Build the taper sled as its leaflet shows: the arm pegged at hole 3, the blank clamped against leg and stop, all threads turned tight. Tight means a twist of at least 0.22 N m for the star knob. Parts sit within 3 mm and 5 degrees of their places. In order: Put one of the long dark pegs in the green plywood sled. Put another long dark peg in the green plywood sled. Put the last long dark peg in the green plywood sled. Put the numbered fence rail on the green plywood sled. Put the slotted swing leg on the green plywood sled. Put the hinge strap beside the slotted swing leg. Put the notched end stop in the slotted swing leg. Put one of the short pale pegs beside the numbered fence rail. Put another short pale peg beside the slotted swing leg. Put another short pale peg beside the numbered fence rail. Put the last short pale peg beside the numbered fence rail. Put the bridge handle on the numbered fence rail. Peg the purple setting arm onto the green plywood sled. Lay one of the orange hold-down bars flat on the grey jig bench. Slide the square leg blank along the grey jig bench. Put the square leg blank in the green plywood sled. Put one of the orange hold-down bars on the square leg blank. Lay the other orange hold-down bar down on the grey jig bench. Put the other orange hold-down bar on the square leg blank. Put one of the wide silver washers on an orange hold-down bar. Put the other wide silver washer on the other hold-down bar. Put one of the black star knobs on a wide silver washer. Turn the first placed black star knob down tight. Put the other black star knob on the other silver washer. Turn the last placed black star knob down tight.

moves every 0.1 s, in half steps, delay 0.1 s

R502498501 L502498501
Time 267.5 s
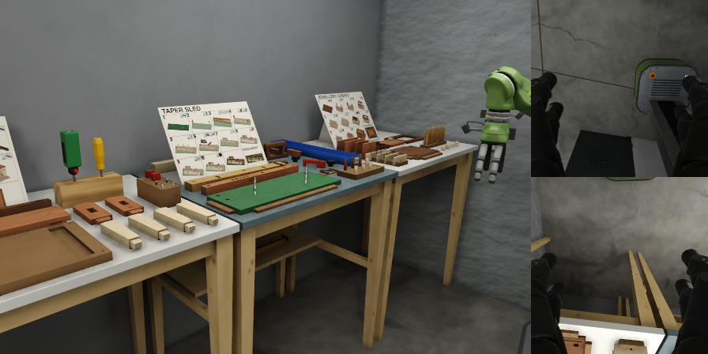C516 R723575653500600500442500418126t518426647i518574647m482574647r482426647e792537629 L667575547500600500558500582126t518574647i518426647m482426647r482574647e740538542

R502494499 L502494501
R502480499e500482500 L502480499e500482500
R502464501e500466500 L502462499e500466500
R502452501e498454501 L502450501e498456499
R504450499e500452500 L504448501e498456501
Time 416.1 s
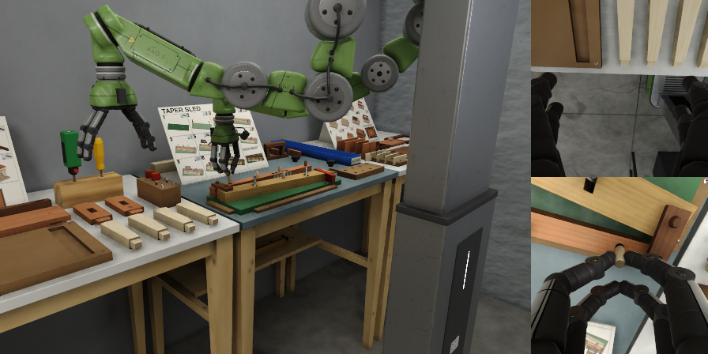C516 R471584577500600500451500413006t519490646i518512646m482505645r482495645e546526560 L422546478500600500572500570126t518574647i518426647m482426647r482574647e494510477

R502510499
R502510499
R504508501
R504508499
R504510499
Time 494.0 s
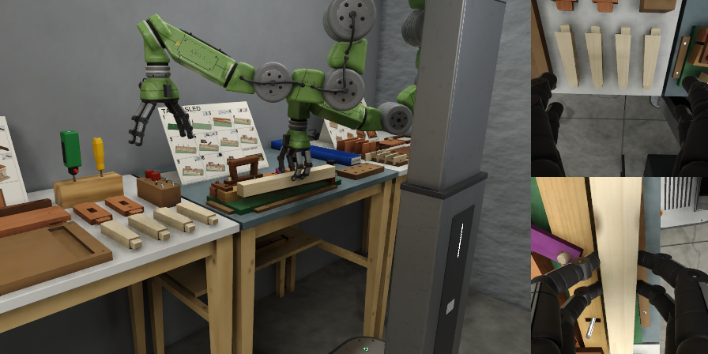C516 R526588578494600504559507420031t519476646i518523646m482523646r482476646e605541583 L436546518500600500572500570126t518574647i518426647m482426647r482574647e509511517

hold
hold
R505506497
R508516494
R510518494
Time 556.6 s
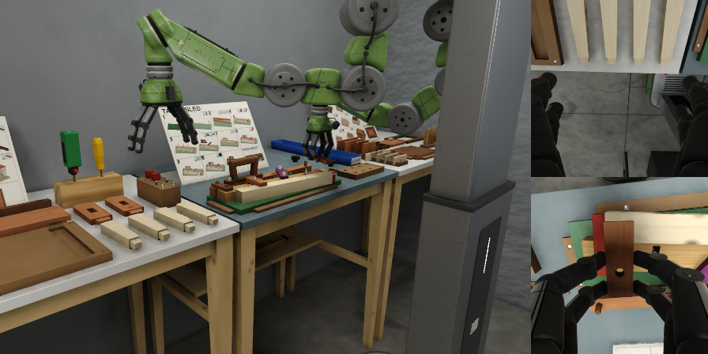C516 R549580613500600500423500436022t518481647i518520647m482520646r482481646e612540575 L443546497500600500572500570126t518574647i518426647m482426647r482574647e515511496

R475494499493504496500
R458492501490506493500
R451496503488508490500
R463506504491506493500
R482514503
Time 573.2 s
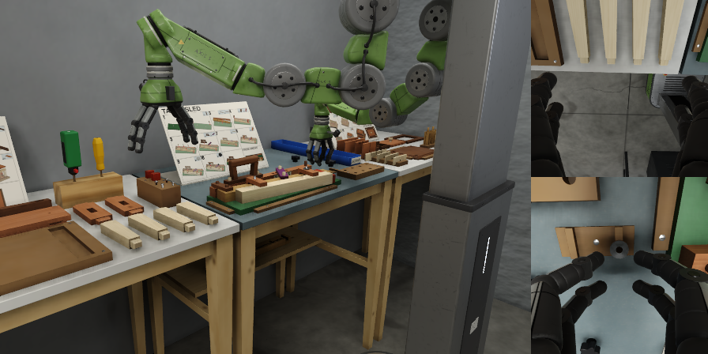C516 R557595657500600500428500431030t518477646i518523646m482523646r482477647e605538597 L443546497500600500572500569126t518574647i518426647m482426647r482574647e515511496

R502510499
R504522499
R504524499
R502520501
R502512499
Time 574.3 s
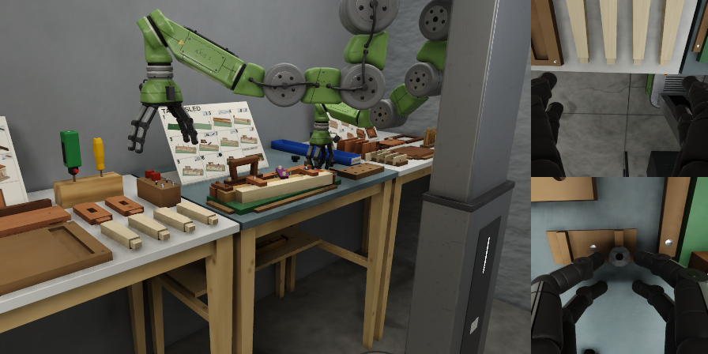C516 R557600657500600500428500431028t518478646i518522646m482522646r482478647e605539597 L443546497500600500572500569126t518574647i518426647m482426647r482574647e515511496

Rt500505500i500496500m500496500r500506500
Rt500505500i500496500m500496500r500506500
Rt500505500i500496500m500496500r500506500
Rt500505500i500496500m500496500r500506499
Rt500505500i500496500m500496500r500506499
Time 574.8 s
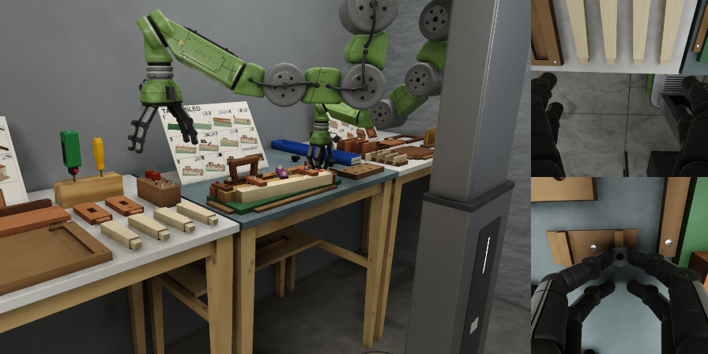C516 R557600657500600500428500431014t518486646i518516646m482516646r482487647e605539597 L443546497500600500572500569126t518574647i518426647m482426647r482574647e515511496

Rt500505500i500495500m500496500r500505500
Rt500505500i500495500m500496500r500504500
Rt500499500i500500499m500496500r500504500
Rt500500499i500500499m500496500
Rm500496500
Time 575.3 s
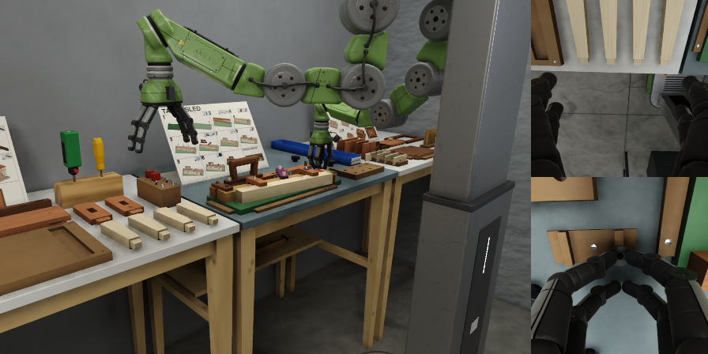C516 R557600657500600500428500431008t518490647i518514647m482510646r482494646e605539597 L443546497500600500572500569126t518574647i518426647m482426647r482574647e515511496

Rm500495500
Rt500502499i500497499m500497498r500503498
Rt500507497i500490496m500491495r500510495
Rt500511495i500484493m500485491r500517491
Rt500512494i500482492m500483491r500518491
Rm500484492
hold
R502498501
hold
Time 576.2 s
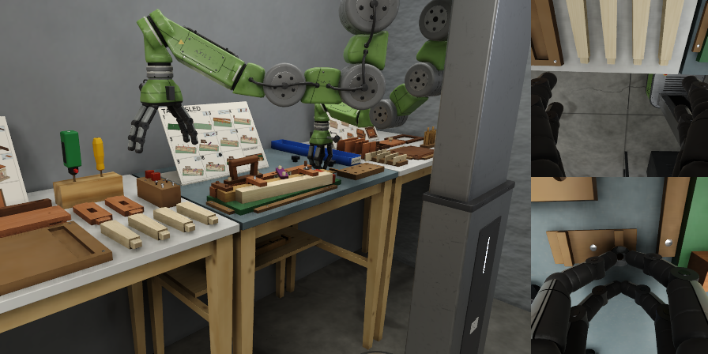C516 R557600657500600500428500431008t518490646i518514646m482507645r482496646e605539597 L443546497500600500572500569126t518574647i518426647m482426647r482574647e515511496

hold
hold
R502480499
R503460497
R498448493
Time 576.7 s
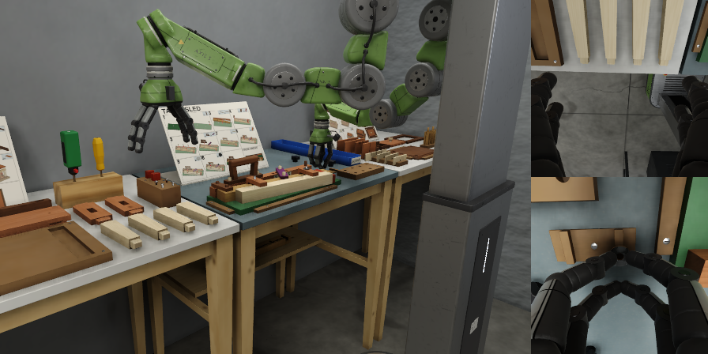C516 R557597657500600500428500431008t518490646i518514646m482507645r482496646e605539597 L443546497500600500572500569126t518574647i518426647m482426647r482574647e515511496

R488442482
R474448461
R461456441 L502498499
R449470423
R441480415
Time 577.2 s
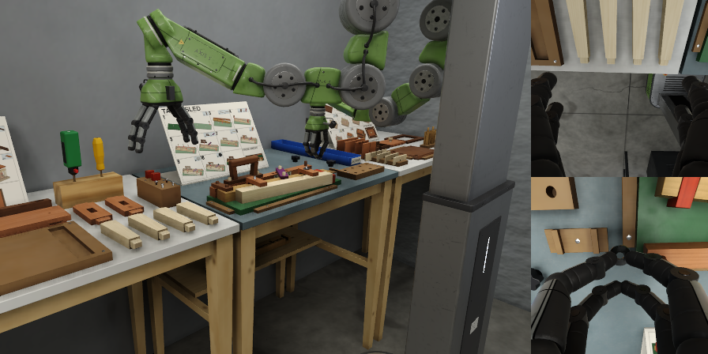C516 R550584647500600500428500431008t518491646i518514646m482507645r482496646e603537593 L443546497500600500572500569126t518574647i518426647m482426647r482574647e515511496

R440486412
R442486413
R442488413
R442488413
R442488413
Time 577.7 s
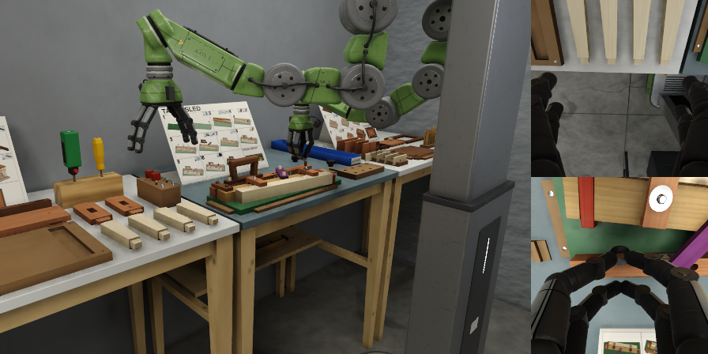C516 R533580623500600500428501431008t518491646i518514646m482507645r482496646e598537585 L443546497500600500572500569126t518574647i518426647m482426647r482574647e515511496

R440486412
R442486413
R442486413499500502500
R442486413
R442484413
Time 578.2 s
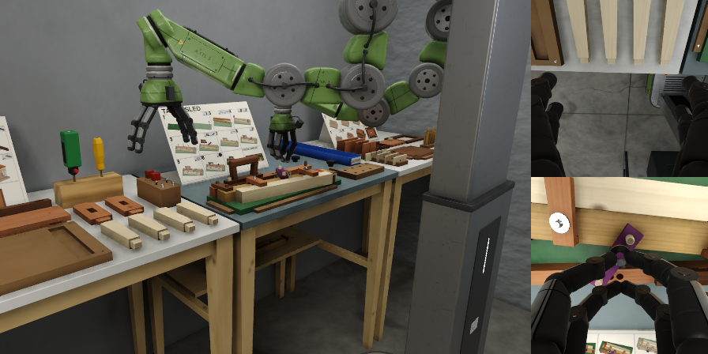C516 R517578601501600501428501431008t518491646i518514646m482507645r482496646e588535578 L443546497500600500572500569126t518574647i518426647m482426647r482574647e515511496

R442484413
R443488415
R448500421
R456514429
R473526457
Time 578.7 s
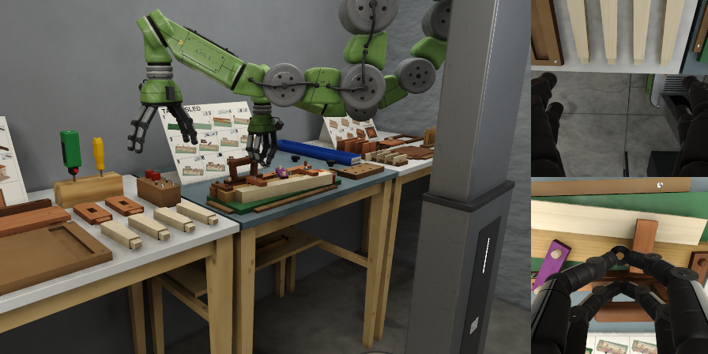C516 R499576575501600501428501431008t518491646i518514646m482507645r482496646e576529570 L443546497500600500572500569126t518574647i518426647m482426647r482574647e515511496

R490530483
R501520498
hold
R506500502
hold
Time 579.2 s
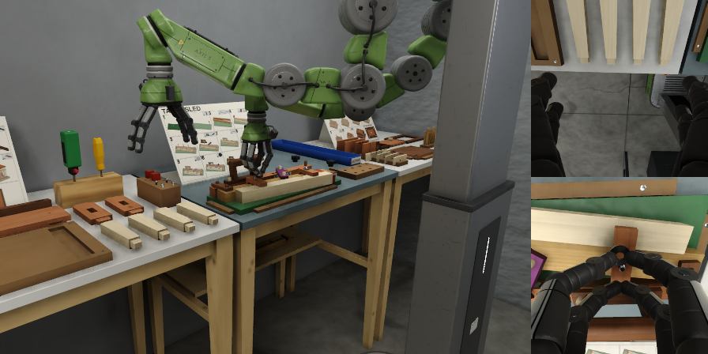C516 R496581571500600500428500431008t518491646i518514646m482507645r482496646e573529567 L443546497500600500572500569126t518574647i518426647m482426647r482574647e515511496

hold
hold
R501498502
R498500506
R496500507
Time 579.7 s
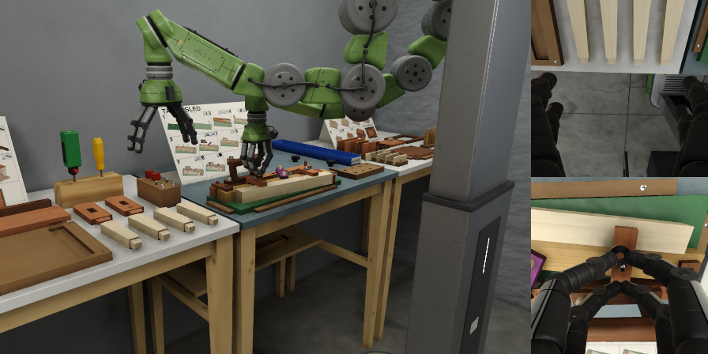C516 R496581571500600500428500431008t518491646i518514646m482507645r482496646e573529567 L443546497500600500572500569126t518574647i518426647m482426647r482574647e515511496

R494498507
R494498507
R494498507
R496500507
R493498509
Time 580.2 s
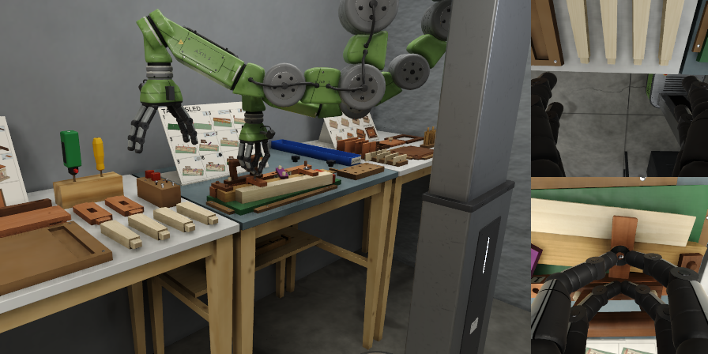C516 R494582573500600500428500431008t518491646i518514646m482507645r482496646e571527568 L443546497500600500572500569126t518574647i518426647m482426647r482574647e515511496

R493498509
R496498507
R499500504
R502504501
R504508499
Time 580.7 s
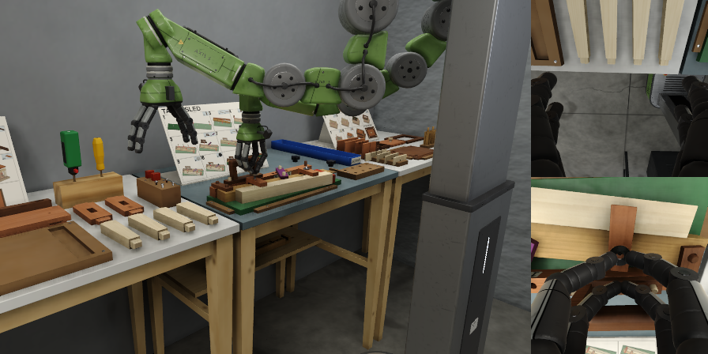C516 R492582575500600500428500431008t518491646i518514646m482507645r482496646e569525569 L443546497500600500572500569126t518574647i518426647m482426647r482574647e515511496

R502508499
R502508499
R504508501
R504510501
hold
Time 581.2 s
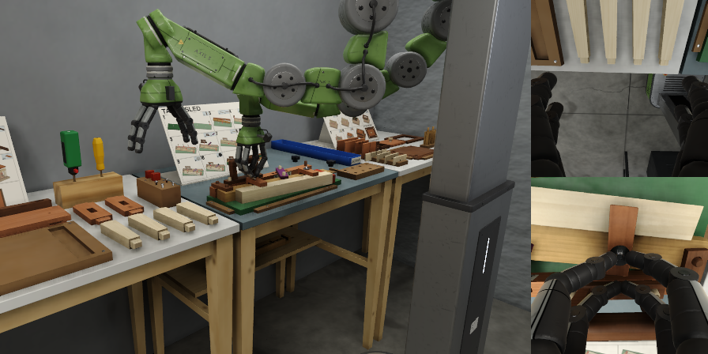C516 R492585575500600500428500431008t518491646i518514646m482507645r482496646e569526569 L443546497500600500572500569126t518574647i518426647m482426647r482574647e515511496

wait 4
R502498499
hold
hold
hold
R502496499t500507496i500487494m500490494r500510494
Rt500496499i500499498m500504499r500494499
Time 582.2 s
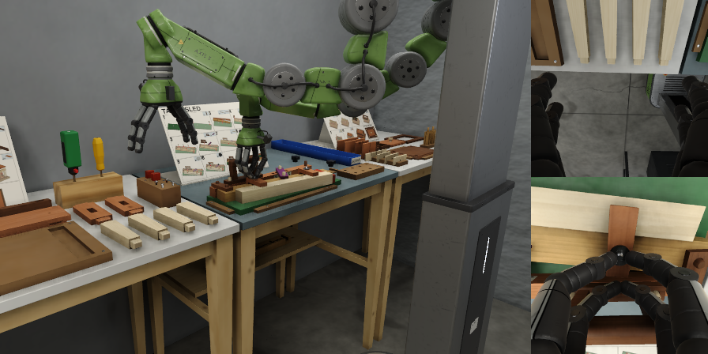C516 R492585575500600500428500431008t518490646i518514646m482507645r482496646e569526569 L443546497500600500572500569126t518574647i518426647m482426647r482574647e515511496

Rt500486500i500510500m500517501r500481501
Rt500484501i500514501m500518502r500479502
Ri500512502m500515502
Rt500495501
R504494501r500497500
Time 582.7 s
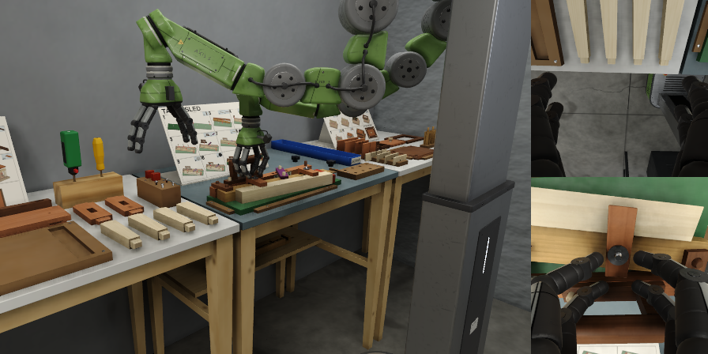C516 R491585575500600500428500431034t518475646i518524646m482523647r482477647e569526569 L443546497500600500572500569126t518574647i518426647m482426647r482574647e515511496

R504478499
R504462499
R504452501
R505444504
R511438512500496500500
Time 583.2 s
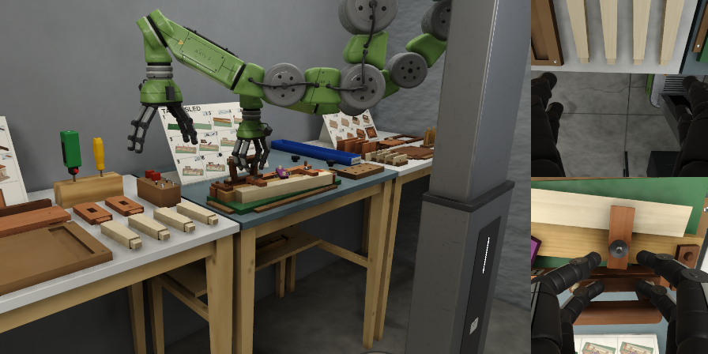C516 R492578575500600500428500431036t518473647i518526647m482526647r482474647e569525569 L443546497500600500572500569126t518574647i518426647m482426647r482574647e515511496

R521440522501490498500
R536456543501482498500
R550476564500474500500
R562500580501470498500
R569516588501466498500
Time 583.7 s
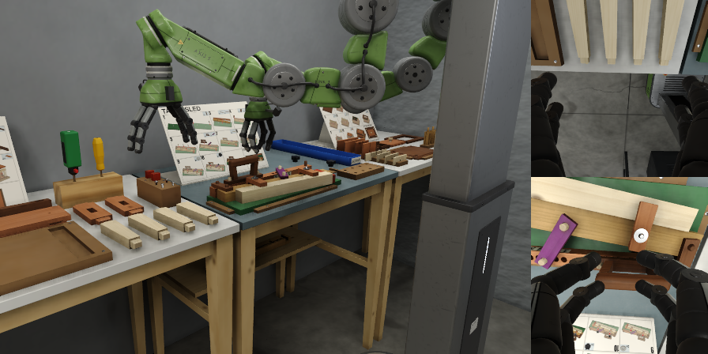C516 R497566582499600500435500424036t518474647i518526647m482526647r482474647e573524573 L443546497500600500572500569126t518574647i518426647m482426647r482574647e515511496

R570522591501464498500
R568524590501464498500
R566524589501464498500
R568524590501464498500
R567522588501466498500
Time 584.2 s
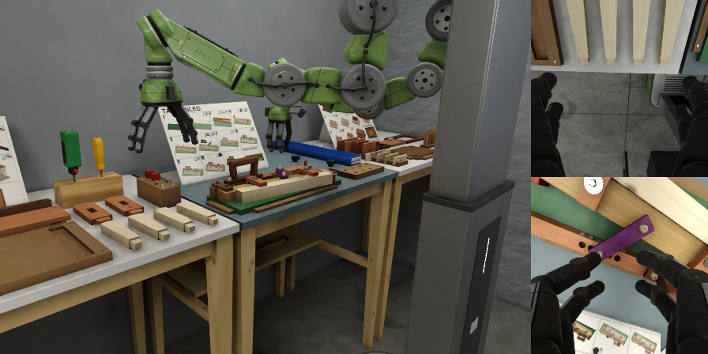C516 R516571608499600500466499406036t518474647i518526647m482526647r482474647e586529582 L443546497500600500572500569126t518574647i518426647m482426647r482574647e515511496

R567522588500466500500
R569522588502464501500
R569522588502466499500
R567522588502466499500
R567522588502464501500
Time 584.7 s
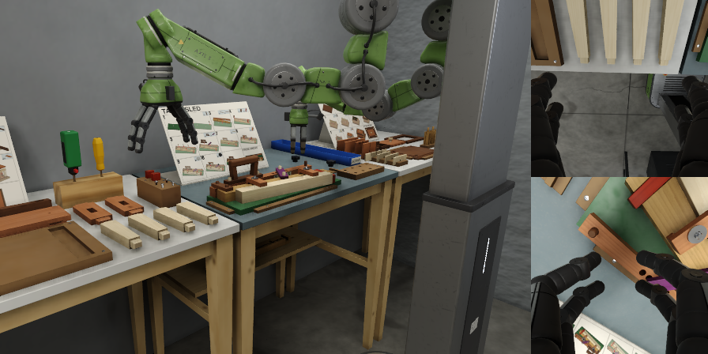C516 R534577633500600499499499400036t518474647i518526647m482526647r482474647e596532589 L443546497500600500572500569126t518574647i518426647m482426647r482574647e515511496

R567522586500464500500
R567522588500466500500
R567522588502466501500
R567520588502466501500
R567520588502466501500
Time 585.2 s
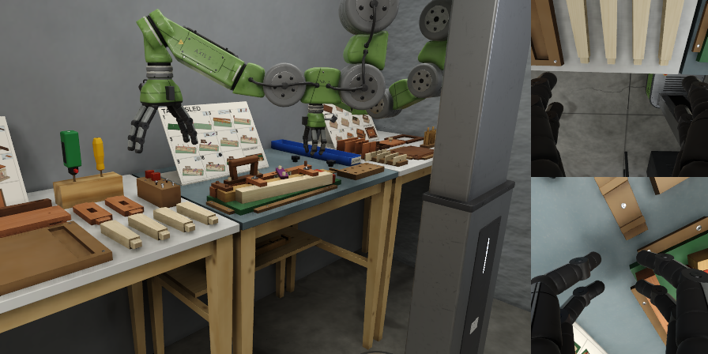C516 R550583655500600499529499404036t518474647i518526647m482526647r482474647e602531599 L443546497500600500572500569126t518574647i518426647m482426647r482574647e515511496

R567522588502464501500
R563522585502466501500
R559520579502470501500
R542522556504478501500
R523526529504488499500
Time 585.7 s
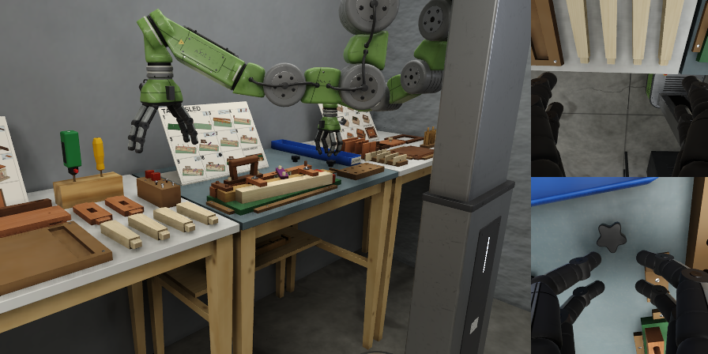C516 R569590681500600498561499421036t518474647i518526647m482526647r482474647e605526613 L443546497500600500572500569126t518574647i518426647m482426647r482574647e515511496

R510516509502496499500
R502502501
R501498498502500501500
hold
hold
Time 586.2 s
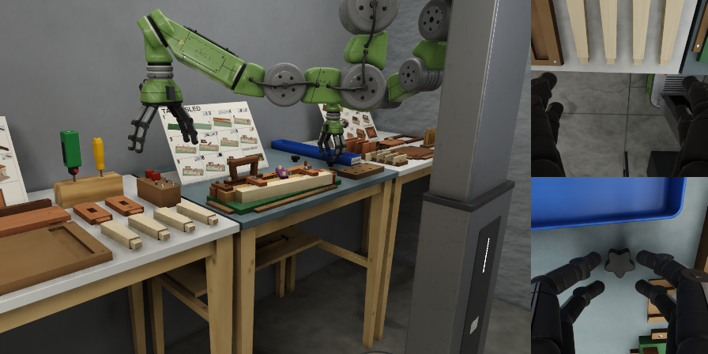C516 R572594685500600500565500424036t518474647i518526647m482526647r482474647e606526616 L443546497500600500572500569126t518574647i518426647m482426647r482574647e515511496

hold
hold
R501500498
hold
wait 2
R504514499
